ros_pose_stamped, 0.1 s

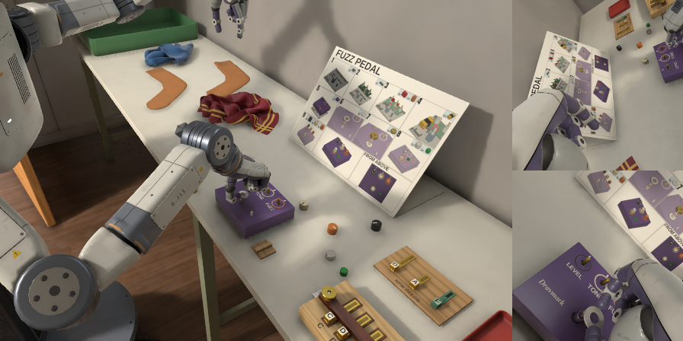R 584 -110 69, 0 0 -100, 79 61 0, 10, tips 17 28 107, 18 63 109, 6 44 65, -10 42 57, -21 41 52. L 583 270 323, 0 0 -100, -70 71 0, 38, tips 15 -11 124, 15 -83 126, 7 -44 74, -10 -40 66, -21 -39 60. Base. Camera 521 -760 627, 11 80 -60, 99 -12 1
right_pose: {position: {x: 0.5843, y: -0.1096, z: 0.0689}, orientation: {x: -0.441, y: -0.898, z: 0.001, w: 0.001}}
right_gripper: {position: 0.0104}
right_thumb: {thumb_x: 0.0174, thumb_y: 0.0284, thumb_z: 0.1071}
right_index: {index_x: 0.0179, index_y: 0.0634, index_z: 0.1087}
right_middle: {middle_x: 0.0062, middle_y: 0.0442, middle_z: 0.0646}
right_ring: {ring_x: -0.0103, ring_y: 0.0424, ring_z: 0.0573}
right_little: {little_x: -0.0215, little_y: 0.0408, little_z: 0.0523}
left_pose: {position: {x: 0.5826, y: 0.2699, z: 0.3230}, orientation: {x: -0.380, y: 0.925, z: 0.000, w: 0.001}}
left_gripper: {position: 0.0377}
left_thumb: {thumb_x: 0.0149, thumb_y: -0.0106, thumb_z: 0.1242}
left_index: {index_x: 0.0148, index_y: -0.0831, index_z: 0.1255}
left_middle: {middle_x: 0.0066, middle_y: -0.0436, middle_z: 0.0737}
left_ring: {ring_x: -0.0096, ring_y: -0.0402, ring_z: 0.0657}
left_little: {little_x: -0.0212, little_y: -0.0389, little_z: 0.0597}
base: {forward: 0.0000, left: 0.0000, turn_left: 0.000}

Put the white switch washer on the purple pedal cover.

right_pose: {position: {x: 0.5840, y: -0.1054, z: 0.0679}, orientation: {x: -0.441, y: -0.898, z: -0.004, w: -0.002}}
right_gripper: {position: 0.0000}
right_thumb: {thumb_x: 0.0175, thumb_y: 0.0325, thumb_z: 0.1049}
right_index: {index_x: 0.0188, index_y: 0.0575, index_z: 0.1061}
right_middle: {middle_x: 0.0062, middle_y: 0.0444, middle_z: 0.0653}
right_ring: {ring_x: -0.0105, ring_y: 0.0426, ring_z: 0.0571}
right_little: {little_x: -0.0211, little_y: 0.0408, little_z: 0.0523}
left_pose: {position: {x: 0.5824, y: 0.2700, z: 0.3230}, orientation: {x: -0.380, y: 0.925, z: 0.000, w: 0.001}}
left_thumb: {thumb_x: 0.0150, thumb_y: -0.0112, thumb_z: 0.1248}
left_index: {index_x: 0.0147, index_y: -0.0834, index_z: 0.1252}
left_middle: {middle_x: 0.0066, middle_y: -0.0437, middle_z: 0.0738}
left_little: {little_x: -0.0207, little_y: -0.0390, little_z: 0.0590}
base: {forward: 0.0001, left: 0.0000, turn_left: 0.000}
